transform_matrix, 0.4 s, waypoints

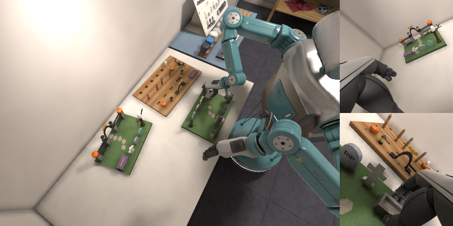R 464 -165 38, 0 0 -100, 81 -59 0, 25, tips 15 26 124, 21 65 126, 4 66 125. L 548 257 323, 0 0 -100, -100 0 0, 96, tips 15 12 123, 21 -106 124, 4 -106 125. Base. Camera 729 392 941, -2 -45 -89, -100 9 -2
right matrix: 0.589 0.808 0.005 0.464 0.808 -0.589 0.003 -0.165 0.005 0.002 -1.000 0.038; gripper: 0.025; thumb: 0.015 0.026 0.124; index: 0.021 0.065 0.126; middle: 0.004 0.066 0.125
left matrix: 0.000 -1.000 0.000 0.548 -1.000 0.000 0.000 0.257 0.000 0.000 -1.000 0.323; gripper: 0.096; thumb: 0.015 0.012 0.123; index: 0.021 -0.106 0.124; middle: 0.004 -0.106 0.125
base: 0.000 0.000 0.000

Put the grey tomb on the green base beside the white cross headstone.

right matrix: 0.592 0.806 -0.004 0.464 0.806 -0.592 -0.003 -0.165 -0.004 -0.001 -1.000 0.037; gripper: 0.026; thumb: 0.015 0.025 0.124; index: 0.021 0.066 0.126; middle: 0.004 0.067 0.125
base: 0.000 0.001 0.000
